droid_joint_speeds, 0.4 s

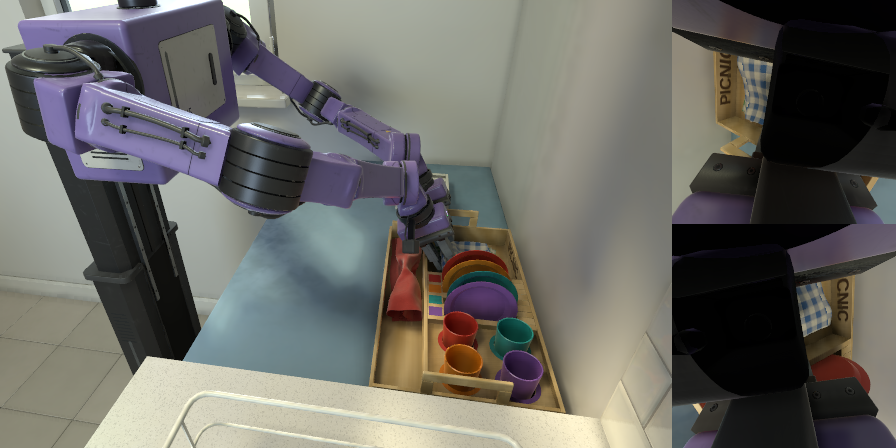R joints 80 15 69 79 -111 -58 8, 596 -2 876, 48 13 -87, 87 0 49, 19. L joints 45 28 115 88 -125 -76 -15, 597 81 875, 48 -15 -86, -87 0 -49, 19. Torso joints 844. Base. Camera 512 -716 1405, -16 83 -54, 98 18 -2

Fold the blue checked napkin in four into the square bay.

[0.11, 0.08, 0.00, 0.23, 0.05, -0.12, 0.12, 0.80, 0.00, 0.08, 0.04, 0.22, 0.08, -0.19, 0.12, 0.80, 0.000, 0.000, 0.000, 0.000]
